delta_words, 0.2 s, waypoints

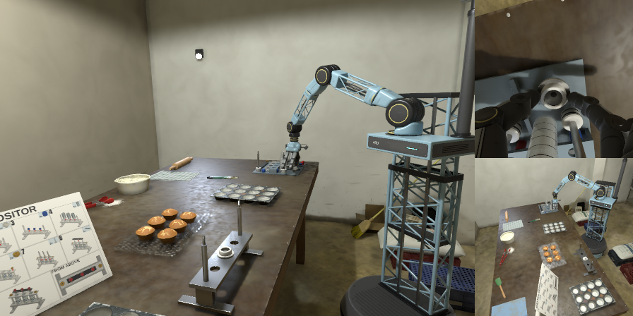R 392 507 2163, -1 100 -1, -57 -1 -82, 42, tips 0 -34 176, 30 124 157, 0 31 178, -30 121 160. Base. Camera 566, -1 20 98, 100 3 0

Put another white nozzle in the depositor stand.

R close 14t500507498i500496503m500488497r500501499 B500500500
